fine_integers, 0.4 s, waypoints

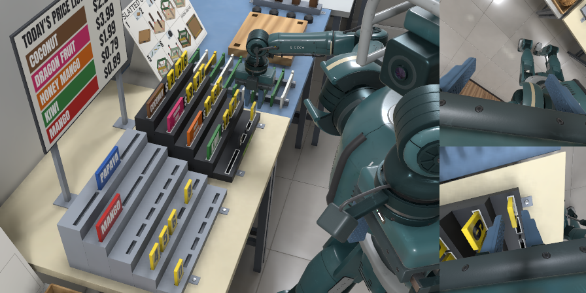R 137 -601 81, 0 0 -100, -86 51 0, 28. L 268 318 543, 0 0 -100, 0 -100 0, 110. Base. Camera 516 598 1025, -17 -73 -67, -98 21 1
13651,-60073,8056,-15500,27320,-27,2783,26847,31803,54313,31415,-1,21,11000,0,0,0

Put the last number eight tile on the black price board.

17841,-54922,12806,-15504,27333,2,2783,26850,31822,54305,31413,0,20,11000,-11,-2,1
